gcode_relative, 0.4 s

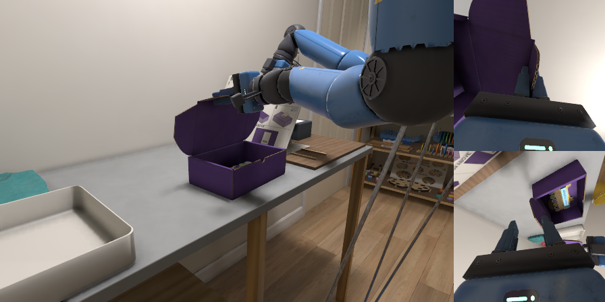R 534 -192 226, 23 47 -85, -93 36 -5, 50. L 500 53 237, 98 1 -20, 20 0 98, 9. Base. Camera -22 600 311, 64 -71 -28, -74 -67 0

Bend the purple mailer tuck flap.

T2 G91 G1 X-5.1 Y-0.5 Z-7.3 A0.0 B-15.5 C-0.5 S7.8
